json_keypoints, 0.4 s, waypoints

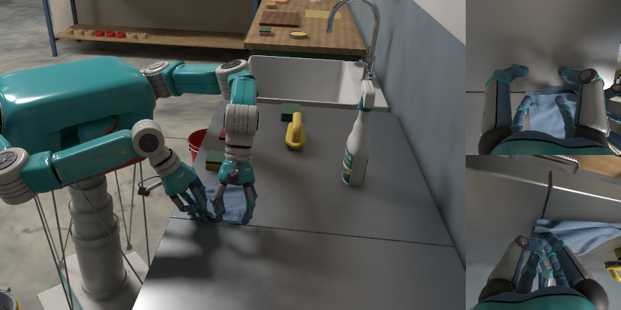R 569 85 30, 31 41 -86, -25 91 34, 0, tips 0 -3 120, 9 0 128, 0 6 124, -4 0 126. L 649 121 45, 24 -26 -94, -2 -97 26, 63, tips 0 38 123, 38 0 123, 0 -38 123, -38 0 123. Camera 1265 -362 653, -68 53 -50, 60 80 2
{"right": {"points": [531.0, 36.1, 133.2, 571.1, 75.7, 26.8, 566.1, 93.8, 33.5], "thumb": [0.0, -3.3, 120.5], "index": [9.5, 0.0, 128.3], "middle": [0.0, 5.6, 124.0], "ring": [-3.8, 0.0, 125.7]}, "left": {"points": [620.3, 152.1, 157.7, 648.0, 81.4, 55.9, 649.3, 161.4, 34.4], "thumb": [0.0, 38.0, 123.0], "index": [37.9, 0.0, 123.3], "middle": [0.0, -38.3, 123.3], "ring": [-38.3, 0.0, 123.2]}}

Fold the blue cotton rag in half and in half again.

{"right": {"points": [530.9, 36.2, 133.4, 570.9, 75.8, 26.9, 565.9, 93.9, 33.7], "thumb": [0.0, 23.6, 96.5], "index": [-43.7, 0.0, 70.9], "middle": [0.0, -34.3, 76.2], "ring": [42.2, 0.0, 72.7]}, "left": {"points": [621.1, 149.3, 160.7, 648.8, 78.7, 58.9, 650.1, 158.7, 37.5], "thumb": [0.0, 37.7, 123.1], "index": [38.6, 0.0, 123.2], "middle": [0.0, -38.7, 123.1], "ring": [-38.5, 0.0, 123.1]}}
